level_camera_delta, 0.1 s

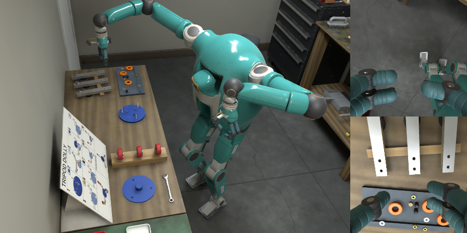R -341 1021 1619, 1 100 -1, -36 1 93, 46, tips 0 -32 146, 12 31 146, -12 31 146. L 254 976 1024, 0 100 1, -62 0 79, 26, tips 0 23 129, 12 -21 131, -12 -21 131. Base. Camera 1187, 3 66 75, 100 -5 0

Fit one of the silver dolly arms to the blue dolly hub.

R502499504499500500500t500500500i500500500m500500500 L502498504499500500499t500501500i500500500m500500500 B502502501
